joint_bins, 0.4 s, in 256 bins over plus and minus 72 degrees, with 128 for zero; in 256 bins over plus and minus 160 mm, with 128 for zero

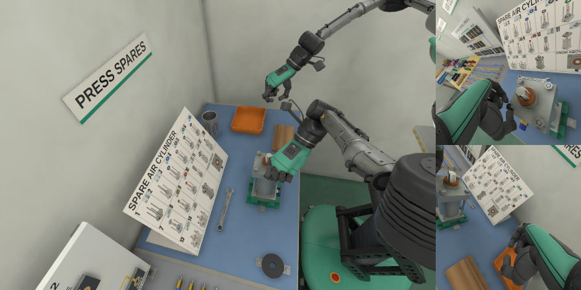R joints 113 69 -123 115 75 -40 28, 481 -227 229, -1 1 -100, 90 43 0, 8, tips 17 30 106, 18 64 108, 6 44 74, -10 40 66, -21 39 60. L joints 99 22 -114 108 64 -94 138, 442 78 183, 1 -1 -100, -65 -76 0, 8, tips 17 -30 106, 18 -63 107, 7 -43 70, -10 -40 61, -22 -40 55. Torso joints 357. Base. Camera 475 452 729, 25 -63 -74, -96 -26 -10

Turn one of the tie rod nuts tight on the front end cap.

128 128 128 128 128 128 128 21 128 128 128 128 128 128 128 128 128 128 128 128 128 128 128 121 114 134 97 159 109 170 4 128 125 128 128 132 129 127 128 130 128 128 131 128 128 131 129 128 128 128
